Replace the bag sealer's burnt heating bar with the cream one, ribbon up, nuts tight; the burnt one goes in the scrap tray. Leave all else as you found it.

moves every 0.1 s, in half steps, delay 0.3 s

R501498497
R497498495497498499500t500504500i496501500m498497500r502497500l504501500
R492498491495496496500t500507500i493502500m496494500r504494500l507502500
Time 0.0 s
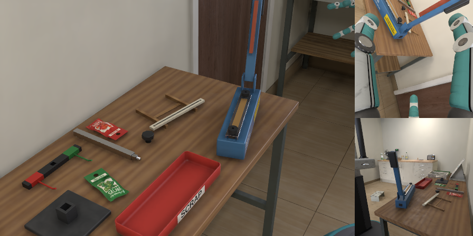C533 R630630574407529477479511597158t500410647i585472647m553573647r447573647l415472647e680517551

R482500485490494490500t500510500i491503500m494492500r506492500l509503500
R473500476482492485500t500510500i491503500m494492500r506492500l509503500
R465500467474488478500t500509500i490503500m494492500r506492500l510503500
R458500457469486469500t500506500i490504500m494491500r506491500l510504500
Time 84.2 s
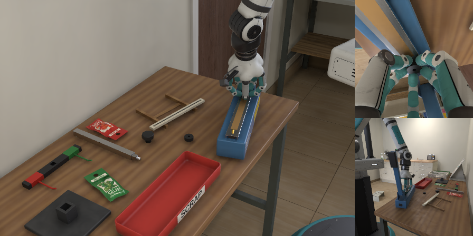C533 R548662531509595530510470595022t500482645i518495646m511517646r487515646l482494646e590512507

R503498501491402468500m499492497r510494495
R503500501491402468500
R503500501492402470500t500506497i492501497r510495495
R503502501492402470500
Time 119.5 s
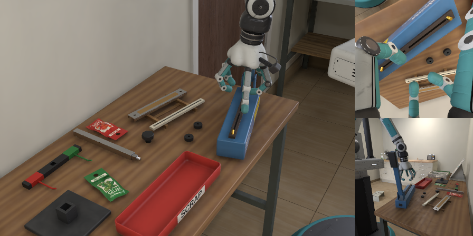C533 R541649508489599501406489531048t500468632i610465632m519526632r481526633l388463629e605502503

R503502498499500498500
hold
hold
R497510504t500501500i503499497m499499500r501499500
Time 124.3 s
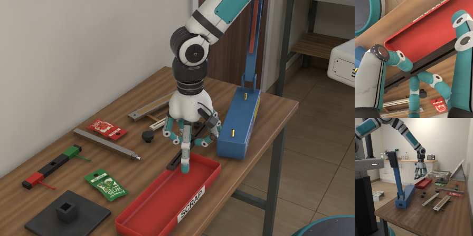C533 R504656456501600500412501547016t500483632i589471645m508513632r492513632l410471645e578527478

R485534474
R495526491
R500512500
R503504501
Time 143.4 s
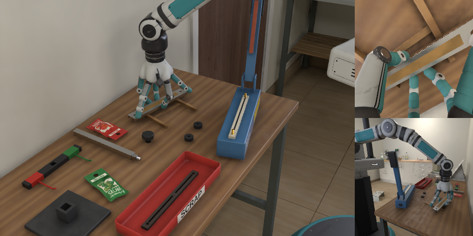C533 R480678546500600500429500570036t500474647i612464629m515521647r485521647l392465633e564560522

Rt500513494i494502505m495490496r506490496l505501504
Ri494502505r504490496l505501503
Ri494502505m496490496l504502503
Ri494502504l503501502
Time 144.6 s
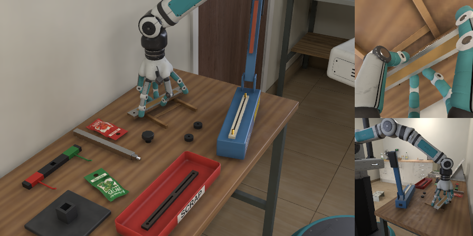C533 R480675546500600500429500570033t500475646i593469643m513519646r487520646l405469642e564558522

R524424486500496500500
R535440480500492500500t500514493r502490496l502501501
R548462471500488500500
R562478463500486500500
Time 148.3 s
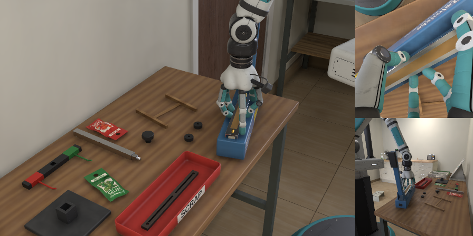C533 R540666508500600500404500529033t500474646i589471645m514519646r486519646l411471645e589513504

Rt500499500m501501500r499501500
Rt500499500
Rt500497500i503499499m503503500r497503500l497499499
Rt500493500i510497495m505506500r495507500l490497495
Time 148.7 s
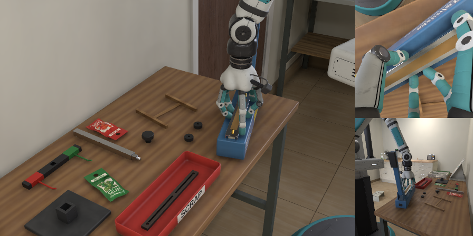C533 R540666508500600500404500529036t500473646i589471645m515520646r485520646l411471645e588513504

Rt500492500i513496493m504505500r494508500l487496492
Rt500493501i513496492r495507501l485495489
Rt500495501i512496491m501502501r496505501l487496490
R502492499t500500501i512496491r499501501l489496491
R502482499t500504499i507498494m498498499r502498499l494498495
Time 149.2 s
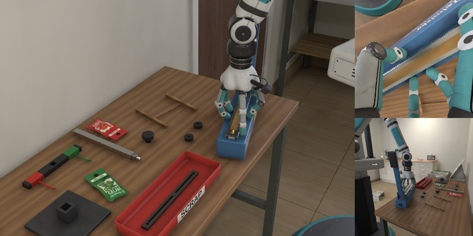C533 R540666508500600500404500529049t500466646i599468640m519525646r481526646l401468640e588514504

R502470499t500511496i499501501m494493497r506492497l503501502
R504464500t500501500i502499498m500501500r501500500l498500498
R504466500t500499501m501501501r500501501l498499498
R503470501t500496502m503504502r498503502
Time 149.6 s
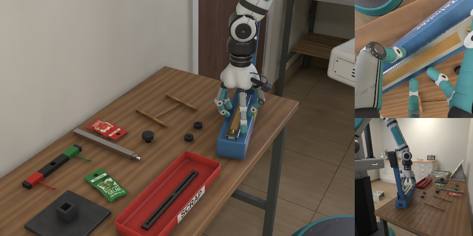C533 R540664508500600500404500529050t500467646i611464631m519525646r480527646l389464630e590513504

R500480500r499501501
hold
hold
hold
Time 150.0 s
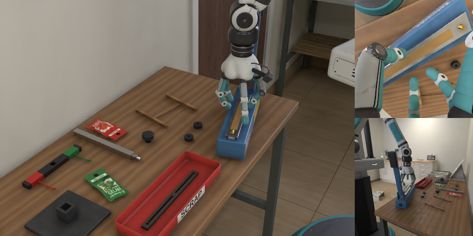C533 R540657508500600500404500529049t500468646i612463629m519525646r481527646l388463629e595509504

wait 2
Rt500494502i498501502m504505502r497504502l502501502
Rt500479505i490504508m513519505r487518505l510503508
Rt500460504i481507514m525534503r475534503l519507514
Rt500453500i477508515m527538499r472538499l523508515
Rt500464495i482506510m520528495r480528495l518506510
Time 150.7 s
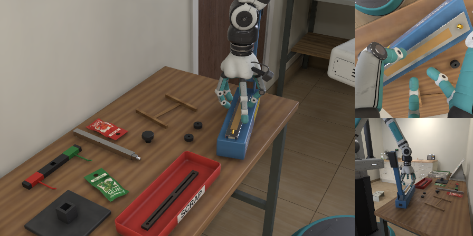C533 R540657508500600500404500529052t500466647i612463629m520527647r480528647l388463630e595508504

Rt500481495m512517495r488516495
Rt500492497
Rt500497499r497504499
hold
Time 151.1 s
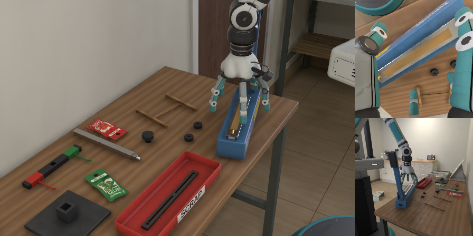C533 R540657508500600500404500529147t500417650i590471645m547565650r453565650l410471645e595508504

R501498502500498500500t500511500i495501501m498497500r502497500l504501501
R495498503502492499500t500513500i492502501m496494500r505493500l508502501
R489498504502486499500t500511500i490503501m494492500r506492500l510503501
R486498503502484499500t500507500i490503500m494492500r506492500l510504500
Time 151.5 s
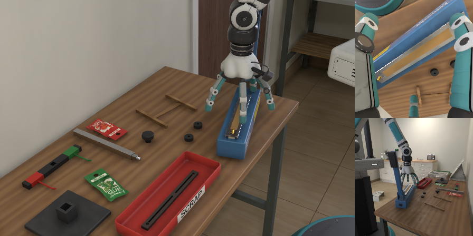C533 R540657508500600500404500529158t500409646i586472646m553573647r447573647l414472646e595508504

R486498503503486501500t500506499i490503499m494492499r506492499l509503499
R486498503503486501500t500505499i491503499m494492499r506492499l509503499
R487498505500484500500t500504500i491503500m494491500r506492500l509503500
R487498505500484500500t500505500i490503500m494491500r506492500l510503500
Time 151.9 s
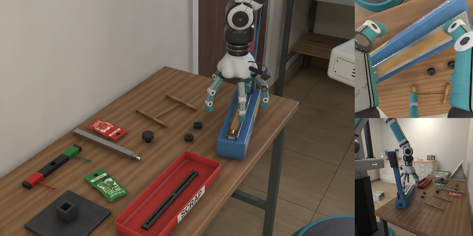C533 R537657509501600501402500521141t500423647i575475647m546564647r453564647l424475647e594509504

R489500504502486499500t500506500i489504500m493491500r507491500l511503500
R488500502502486499500t500508500i489504500m493491500r507490500l511503500
R486498503503484501500t500508500i489504500m493491500r507490500l511504500
R487498505503484501500t500508500i489503500m493490500r507491500l511504500
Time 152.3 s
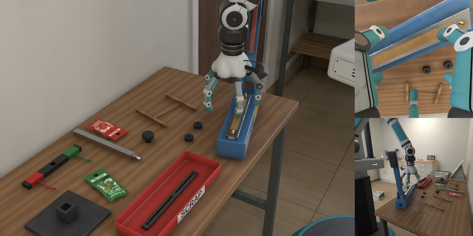C533 R534657510501600502400500509120t500430647i564479647m539554647r461554647l436479647e592510504

R487498505502486499500t500508500i489503500m493490500r507491500l511504500
R487500505502486499500t500508500i489504500m493490500r507491500l511504500
R489500504502486499500t500509500i489504500m493490500r507490500l511504500
R488500502500484500500t500510500i489504500m493490500r507490500l511504500
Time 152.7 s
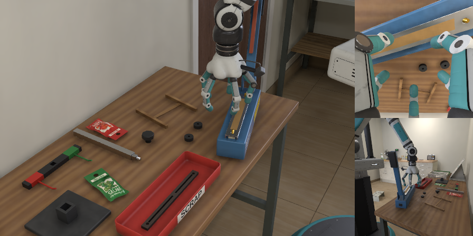C533 R530657511501600503400501498095t500439646i551484647m531543647r469543647l449483647e590512504

R488500502500484500500t500511500i489504500m493490500r507490500l511503500
R487500505502486499500t500511500i488504500m493491500r507490500l511503500
R487500505502486499500t500511500i493502500m497496500r503495500l511503500
R486502503502484499500t500511500i495502500m497496500r503495500l506502500
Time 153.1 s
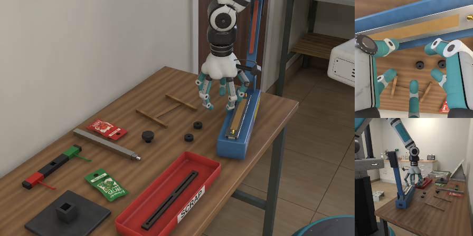C533 R527657512501600504401502486069t500450646i538488647m523531647r477532647l461488647e588514504

R486502503502484499500t500511501i496501500m498497500r502497500l504502500
R489502504502486499500t500503500i497501499m499498499r502498499l503501499
R489502504502486499500t500503498i491503497m495493497r505493497l508503497
R487502505502484499500t500502500i499500500m499499500r501499500l501500500
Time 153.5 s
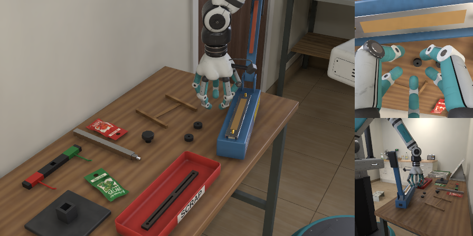C533 R524658513502600505403503477049t500462646i528491647m517524647r483524647l472491647e586516504

R486504503502484499500t500501500i499500500m499500500r500499500l501500500
R486506503502486499500t500506498i494502497m497495497r504495497l506502497
R489506504502486499500t500512495i486505493m491488493r509488493l514505493
R489506504500486500500t500514494i483505491m490485491r511486491l517505491
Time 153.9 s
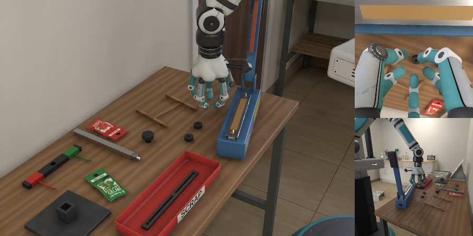C533 R521659514502600507406504466036t500469646i522493646m514519645r486519645l478493646e584518504

R489506504500486500500i488504494m493490494r507490494l511504494
R489506504502486499500t500493504i513496506m508511506r492511506l487496506
R490508503502488499500
R490512503502488499500
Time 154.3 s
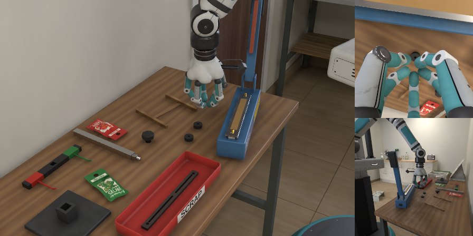C533 R517660515502600508411506455019t500478643i514496642m509512642r491512642l486496642e581520504

R490512503502490499500t500497502
R494512501500490500500
R494512501500492500500
R494514501500494500500
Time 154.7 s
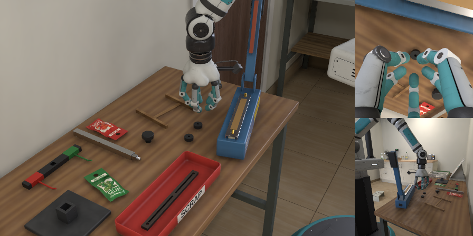C533 R514663516503600509416507446032t500475646i522493646m514519646r486519646l478493646e579523505

R498516501500496500500
R500516500500496500500
R500514500
R502514499
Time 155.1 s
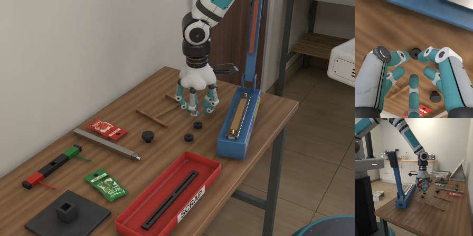C533 R512666516503600509420508441036t500474647i524492646m515521646r485521646l476492646e576526505

R503514501
R503514501
R503510501
hold
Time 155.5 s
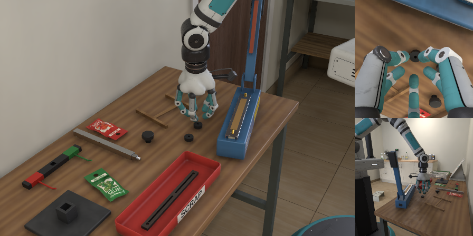C533 R511670516503600509421508439036t500474647i524492646m515521646r485521646l476492646e575529505

R502500499
hold
hold
hold
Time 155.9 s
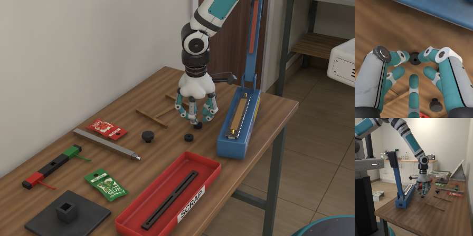C533 R511673516503600509421508439036t500474647i524492646m515521646r485521646l476492646e573530505

R504508500
R505518502
R503524501
R503522501t500502500i499500500m499499500r500499500l501500500
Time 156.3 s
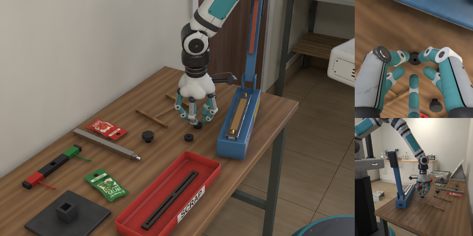C533 R511673516503600509421508439036t500474647i524492646m515521646r485521646l476492646e573531505

R503520501t500505500i496501500m498497500r502497500l504501500
R502514499t500505500
R502506499t500505500i496501500m497497500r503497500l504501500
Rt500504500i496501500m497497500r503496500l504501500
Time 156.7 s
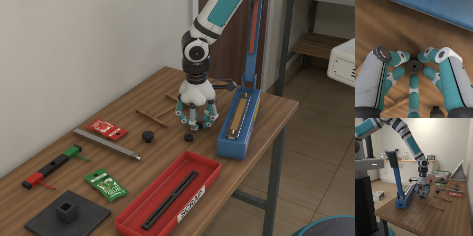C533 R512678516503600509421508439035t500474647i524492646m515521646r485521646l476492646e571534505

Ri496501500m497497500
Rt500503498i496501498m498497498r502497498l504501498
Rt500506497i492503496m496494496r505494496l508503496
Rt500508495i489504493m494491493r507491493l512504493
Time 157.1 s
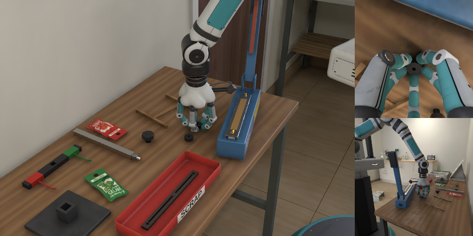C533 R512680516503600509421508439025t500481647i520494647m512517646r488517647l481494647e570535505

Rm494491495l511504494
Rl510503495
Ri490504495r506492495
R503488501t500506497
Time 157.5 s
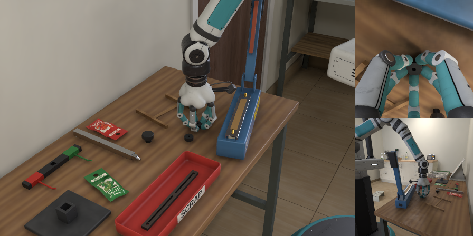C533 R512680516503600509421508439022t500482646i518494646m511516645r489516646l482494646e570535505

R503476501m494492495
R502462499
R502452499
R507434501502500499500
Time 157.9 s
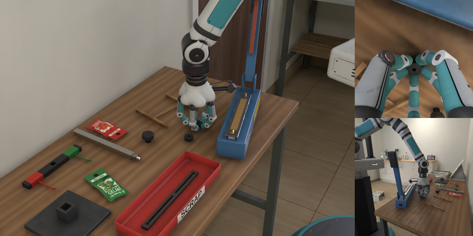C533 R512679516503600509421508439021t500483645i518494646m511516645r489515645l483495646e571535505

R515420503
R530416508
R547426515
R569444521503500501500
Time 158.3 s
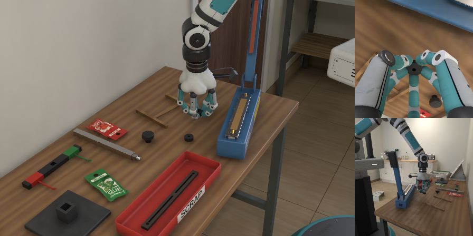C533 R512667516503599510421509439021t500483645i518494646m511516645r489515645l483495646e575528505

R588462526
R600476531502500499500
R602486534
R588498533501500497500
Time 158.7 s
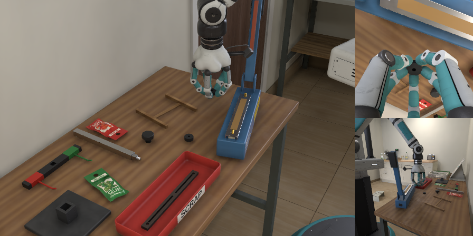C533 R522654519502599511421509439021t500483645i518494646m511516645r489515645l483495646e587515505

R567504533
R541510528497500499500
R521512520
R507508512
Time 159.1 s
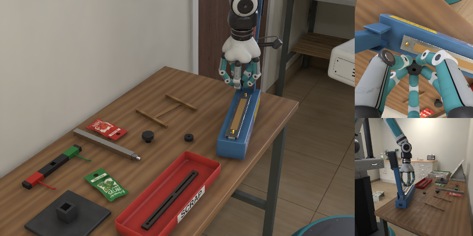C533 R542651526503599512421509439021t500483645i518494646m511516645r489515645l483494646e599506508

R503502505r507493495l510502495
hold
R504498500
hold
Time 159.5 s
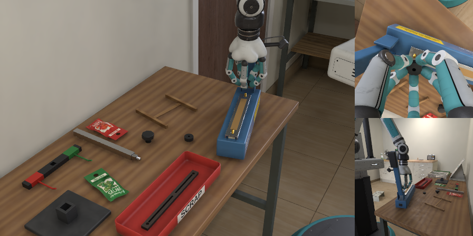C533 R548653531503599510421509439021t500483645i518494646m511516645r489515645l483494646e600506511

hold
R501506502
R501512502
R504516503
R504516503
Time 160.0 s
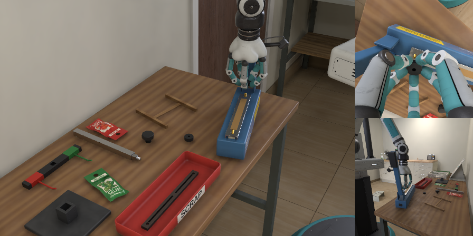C533 R548653531503599510421509439021t500483645i518494646m511516645r489516645l483494646e600506511

R504516503498500501500
R504514503
R503514501
R503512501
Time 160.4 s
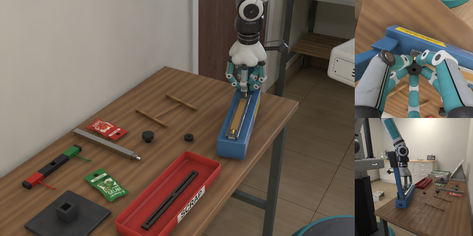C533 R548657532503599510421509439021t500483645i518494646m511516645r489516645l483494646e597508512

R503510501
R503508501
hold
R502500499
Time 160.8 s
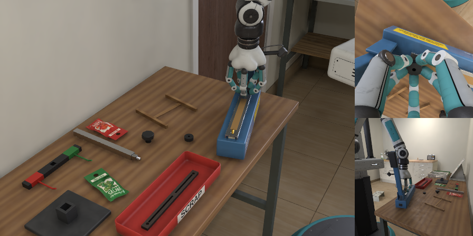C533 R548660532503599510421508439021t500483645i518494646m511516645r489516645l483494646e595509513

hold
hold
Rt500503499i495502498m497496498r503496498l505501498
Rt500501500i499500500m499500500r500499500l501500500
Rt500499500i501500500m500501500r500501500l499500500
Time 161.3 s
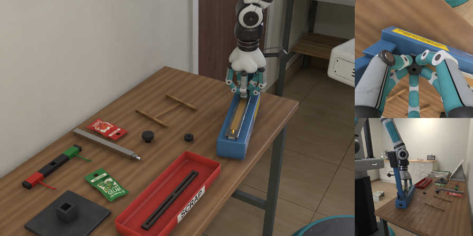C533 R548662532503599510421508439022t500482646i518494646m511516645r489516645l482494646e594510513

R503500501503498501500m500501500r500501500
R503496496510490497500t500499499i501500499m501501499r500501499l499500499
R501492493516476491500m501501500r499501500
R501492493516448484500t500496500i504499500m503503500r498503500l496499500
R500494496515424478500t500496500i503499500m502502500r498503500l496498500
R501496497511420478500r499502500l497499500
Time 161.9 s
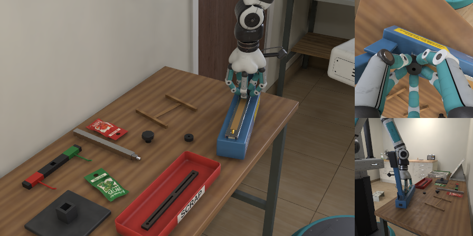C533 R548661532504599514425513435025t500480646i520494646m512517645r488517646l480494646e594510512

R501498497506428478500t500500501i500500501m500500501r500500501l500500501
R503502498503448485500t500503501i497501501m499498501r502498501l503501501
R504506503501470490500t500504501r502497501
R504504503500486496500t500504500i496501500m498497500r503496500l505502500
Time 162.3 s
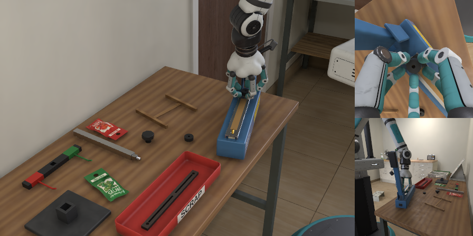C533 R548661531508596527471528409032t500476646i523493646m514519645r486520646l477492646e592511508

R503500501501502502500t500502499i497501499m499498499r501498499l503501499
R502498499505540513500t500505497i493502496m496495497r504495496l507502496
R502498499507578524500t500506496i491503495m495494496r505493495l508502495
R502498499508596530500t500506497i491504495m495494496l508502496
